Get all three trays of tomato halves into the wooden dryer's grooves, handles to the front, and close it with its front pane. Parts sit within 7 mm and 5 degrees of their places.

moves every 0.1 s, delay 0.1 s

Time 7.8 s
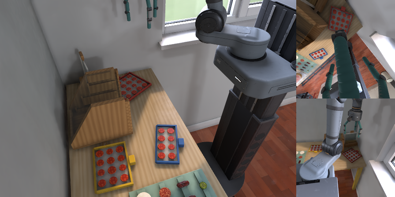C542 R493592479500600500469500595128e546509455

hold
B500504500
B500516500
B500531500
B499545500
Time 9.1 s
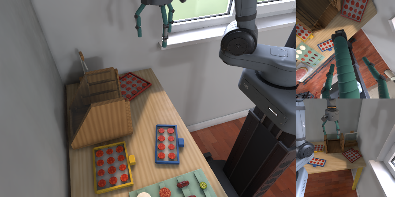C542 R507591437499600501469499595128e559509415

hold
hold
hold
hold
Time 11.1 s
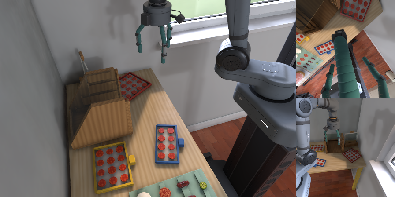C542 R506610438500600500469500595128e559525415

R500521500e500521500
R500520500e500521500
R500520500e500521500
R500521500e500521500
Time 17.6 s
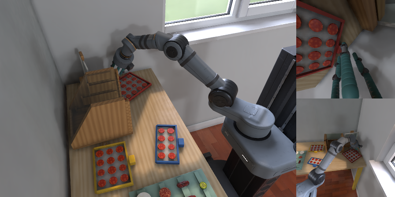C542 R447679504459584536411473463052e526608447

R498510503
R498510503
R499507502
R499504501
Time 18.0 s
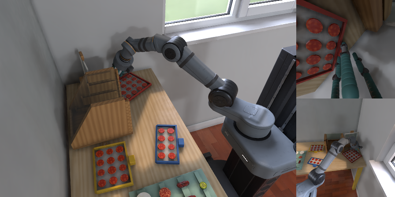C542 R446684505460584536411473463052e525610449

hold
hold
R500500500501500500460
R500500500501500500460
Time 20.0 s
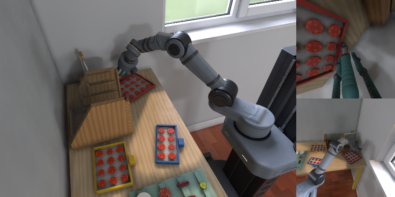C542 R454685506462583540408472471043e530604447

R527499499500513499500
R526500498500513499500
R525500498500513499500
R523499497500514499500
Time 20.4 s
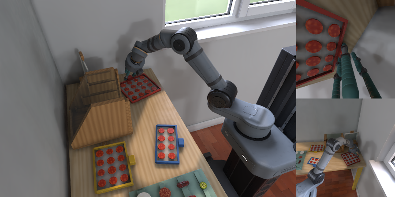C542 R467685506470583546405472488043e533598443

R522499496500514499500
R522500495500514499500
R522500495499514499500
R520499495499513499500
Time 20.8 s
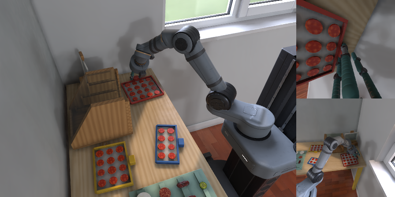C542 R477684505480583551404472508043e535594438

R519500494500513500500
R518500494500512500500
R516500495500510499500
R511500496499508499500
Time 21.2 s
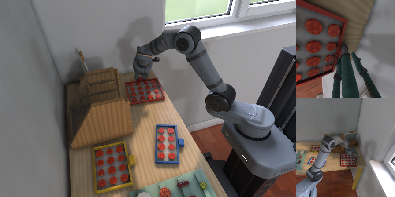C542 R485684503490583554408472526043e535593435

R507500498500505499510
R503500499500502500509
R501500499
hold
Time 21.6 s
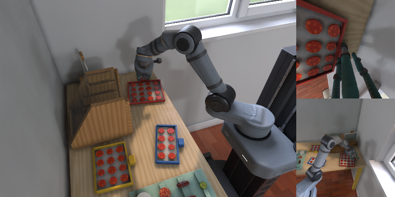C542 R489684501494584554410472533048e535592434

hold
R499498500
R500494500
R500489500499501500500
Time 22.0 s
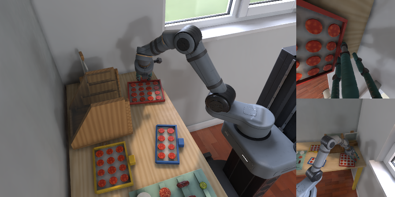C542 R489684501495584554410473533052e535592434

R500486499498501501496
R500487499495502503500
R500490500492504505500
R500495500489506507500
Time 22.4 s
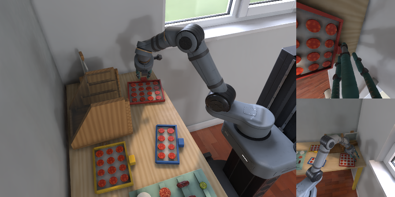C542 R489679501494586551411472536048e538591434

R499498498488506508500
R498500498487506509500
R498500498486506509500
R498499499486506509500
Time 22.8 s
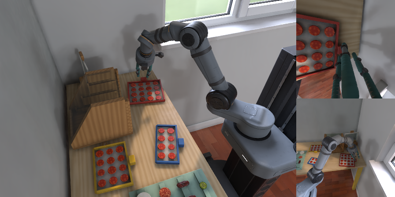C542 R488677500488592536418470549048e542590439

R498499498487507510500
R498499498487507510500
R499499498486506509500
R499500498486506509500
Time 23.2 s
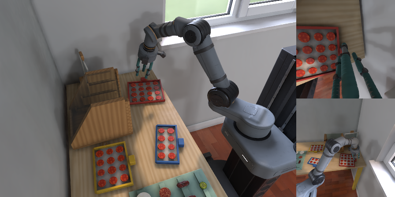C542 R487677499477595519428470563048e546591447

R498499498486506509500
R498498498487507509500
R498499499487507509500
R499499499488506508500
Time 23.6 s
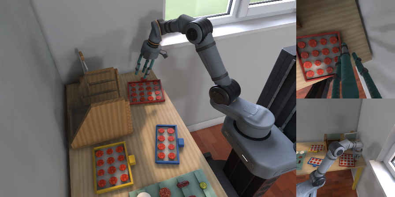C542 R486676498465594502439476575048e550593454

R499498499490505507500
R499499499493503506500
R499500499495502503500
hold
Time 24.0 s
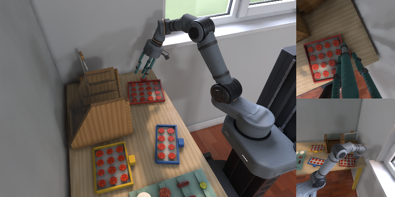C542 R486675498455589491447481583048e553594459

hold
hold
R500502500500499501500
R500505501
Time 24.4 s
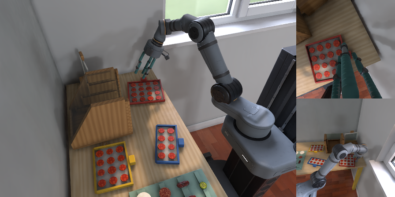C542 R486676498455589490448483584048e553595460

R501508501501499500500
R500511500501499500500
R500512500
R500512500
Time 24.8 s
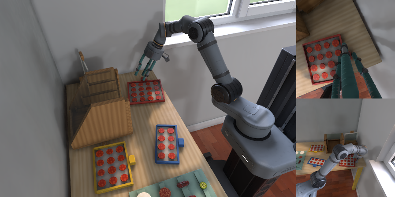C542 R486680498454588490446482583048e553595461

R500512500
R500511500
R500507500
R500504500
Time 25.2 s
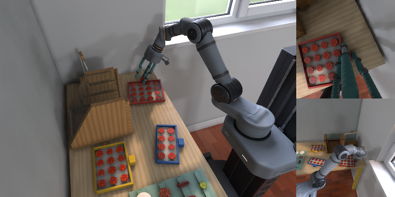C542 R486684498454588490447482583048e552597462

hold
R500502500
R500502500500500500460
R500502500500500500460
R500502500500500500460
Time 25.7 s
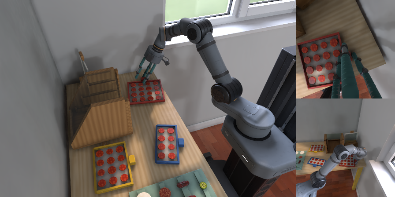C542 R486685498454588489447482583047e552597462

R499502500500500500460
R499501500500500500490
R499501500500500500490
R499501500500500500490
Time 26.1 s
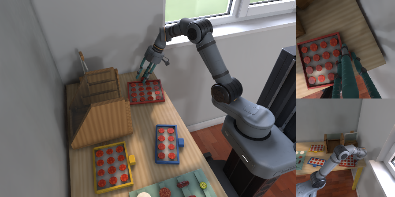C542 R486685498454588489447482583040e552597463

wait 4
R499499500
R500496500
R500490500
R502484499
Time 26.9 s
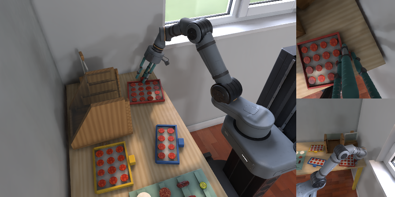C542 R486684498454588490447482583039e552597462

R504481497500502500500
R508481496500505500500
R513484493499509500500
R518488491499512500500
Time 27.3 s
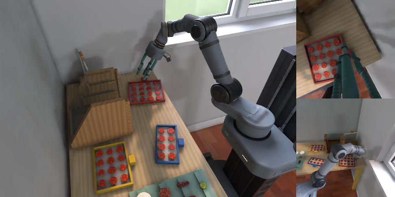C542 R488676497453588493451481585041e555593458

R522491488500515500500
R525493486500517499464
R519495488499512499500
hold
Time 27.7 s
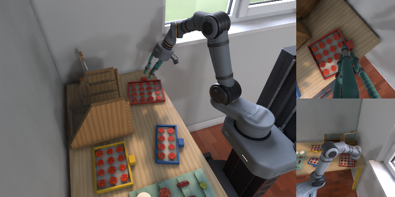C542 R498672492452588503472481594028e563584446

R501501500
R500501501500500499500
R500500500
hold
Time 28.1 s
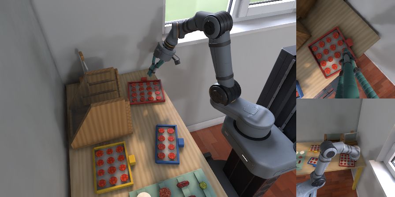C542 R499672491453588504474482595002e564583444

hold
R498501501500499500540
R496501502500497500540
R492502505500494500540
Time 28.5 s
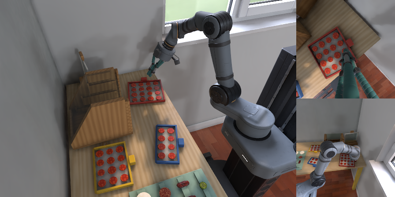C542 R498672491453588503473482595004e564583444

R487504508500491500540
R483505510499489500534
R481505510499487500500
R482504510500488500500
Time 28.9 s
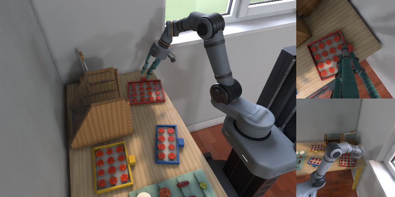C542 R492674495454588496459483590036e560587452

R485504508500490500500
R490502505500494501500
R494501503500497501500
R498500502
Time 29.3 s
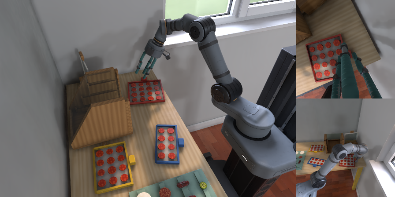C542 R487675498455588489448484584048e554594460

R499500501501499500500
hold
hold
R500502499
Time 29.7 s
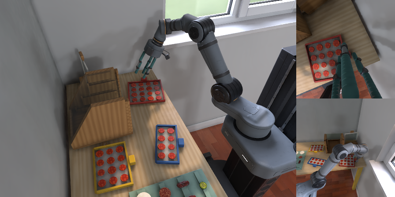C542 R486675498455589489447483583048e553595461

R500505499
R500508500500501501500
R500511500
R500513499
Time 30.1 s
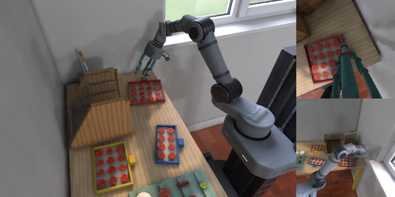C542 R486678498454588490447483583048e553595461

R500513500
R500512500
R500511500
R500508500
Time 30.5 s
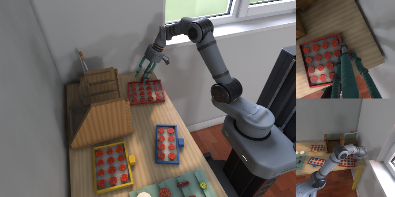C542 R486684498454588490447483583048e553596462

R500504500
R500503500
hold
R499503501500500500460
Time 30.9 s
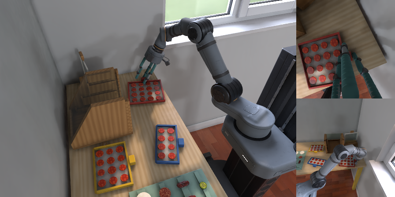C542 R486685498454588489448483583048e552596462

R499503501501500500460
R499503500501500500460
R499503500501500500460
R499501499500500500490
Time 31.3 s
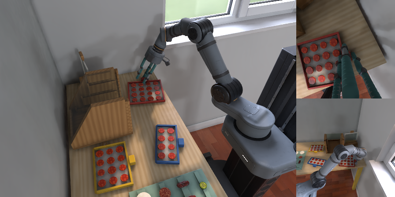C542 R487685498454588490448482583040e552597462

R499501499500499500490
R498501499500499500490
hold
hold
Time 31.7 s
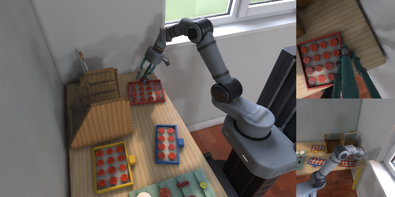C542 R486685498454588490447482583039e552596462

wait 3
R499499500
R499496500
R500490500499501500500
R502484499
R505481497499503500500
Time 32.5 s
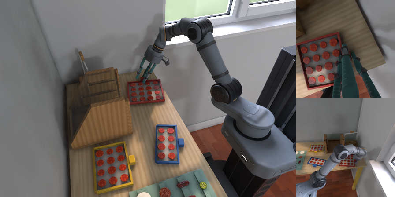C542 R486683498454588490447482583039e552596461

R507480494499505500500
R512482490500508500500
R517485486499512499500
R521488482499515499500
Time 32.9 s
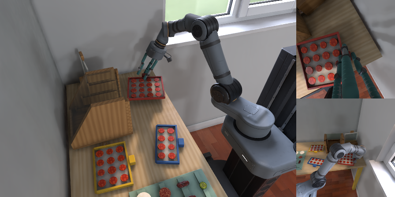C542 R489676496453588494454481587039e557590455

R523491480499516499500
R525492479498517499500
R525492479498517499500
R524492479498517499500
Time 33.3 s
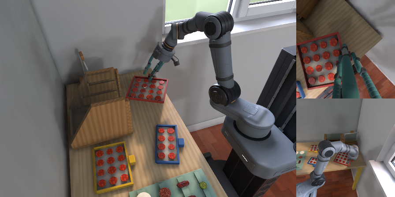C542 R499671487453588506478481596039e565581440

R523494479499517499500
R520496478499517499500
R517498477498517500500
R515502477498517500500
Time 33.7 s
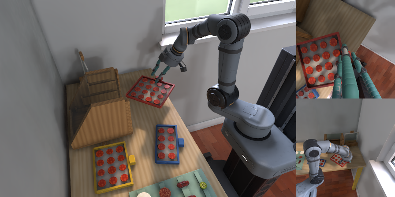C542 R509669478456588519504481598039e572577422

R513504476499517499500
R511505475499518499500
R510506474499518499500
R510506475499517500500
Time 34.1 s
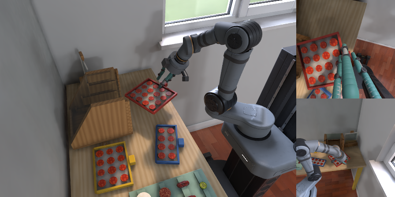C542 R515670468462588529530482594039e574577405

R509506475499517500500
R509506475499518500500
R509506475499517499500
R506504478499515500500e491499475
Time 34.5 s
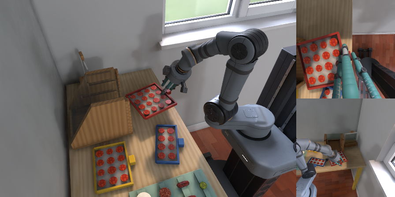C542 R519673457471588538554482582039e572577389

R502503482499512500500e492500481
R499503485499509500500
R496502490500506500500
R495500495500503501500
